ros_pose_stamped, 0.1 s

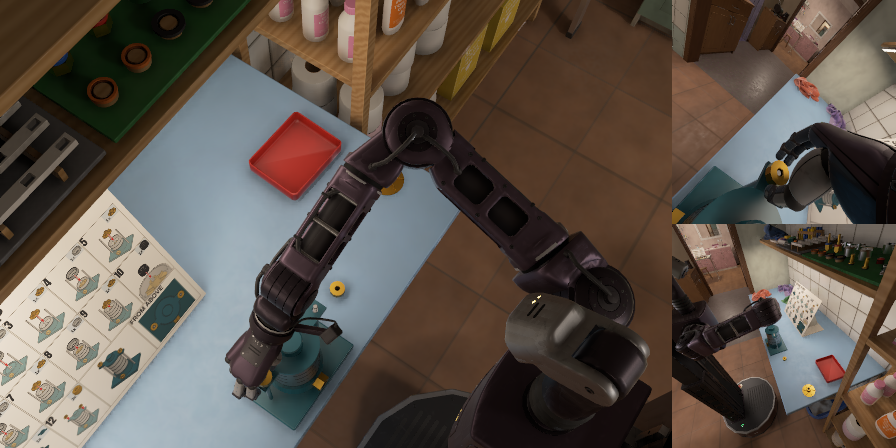R 393 134 172, 1 -1 -100, 3 100 -1, 31, tips 13 17 104, 20 61 105, 5 62 106, -9 34 50, -18 33 46. Base. Camera 160 277 1305, 23 -33 -91, -81 -59 1
pose: {position: {x: 0.3925, y: 0.1341, z: 0.1723}, orientation: {x: 0.013, y: 1.000, z: -0.004, w: 0.003}}
gripper: {position: 0.0313}
thumb: {thumb_x: 0.0127, thumb_y: 0.0173, thumb_z: 0.1043}
index: {index_x: 0.0201, index_y: 0.0607, index_z: 0.1052}
middle: {middle_x: 0.0051, middle_y: 0.0617, middle_z: 0.1057}
ring: {ring_x: -0.0086, ring_y: 0.0338, ring_z: 0.0505}
little: {little_x: -0.0180, little_y: 0.0331, little_z: 0.0460}
base: {forward: 0.0000, left: 0.0000, turn_left: 0.000}

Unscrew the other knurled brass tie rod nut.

pose: {position: {x: 0.3911, y: 0.1337, z: 0.1720}, orientation: {x: 0.150, y: 0.989, z: -0.004, w: -0.002}}
gripper: {position: 0.0316}
thumb: {thumb_x: 0.0127, thumb_y: 0.0171, thumb_z: 0.1043}
index: {index_x: 0.0202, index_y: 0.0613, index_z: 0.1052}
middle: {middle_x: 0.0051, middle_y: 0.0616, middle_z: 0.1056}
ring: {ring_x: -0.0086, ring_y: 0.0335, ring_z: 0.0542}
little: {little_x: -0.0179, little_y: 0.0334, little_z: 0.0486}
